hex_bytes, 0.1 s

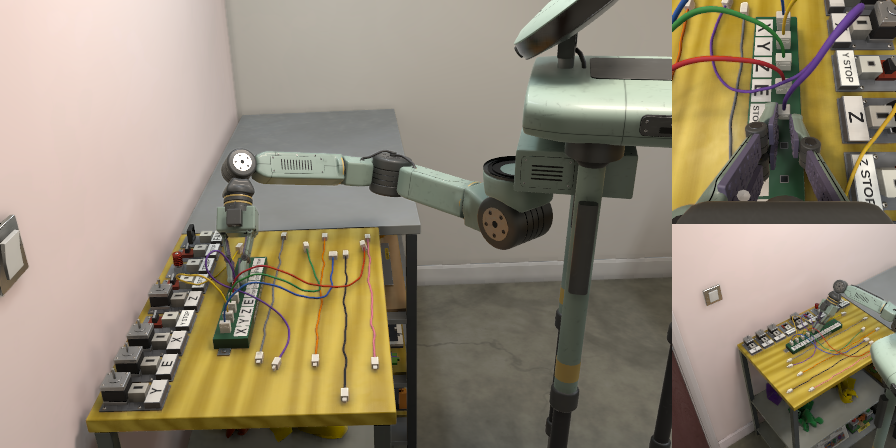R -245 697 1277, -1 76 -64, -100 0 3, 12. Base. Camera 754, -2 42 91, 100 5 0

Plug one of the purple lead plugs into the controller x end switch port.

800800800800800800FFF800800800
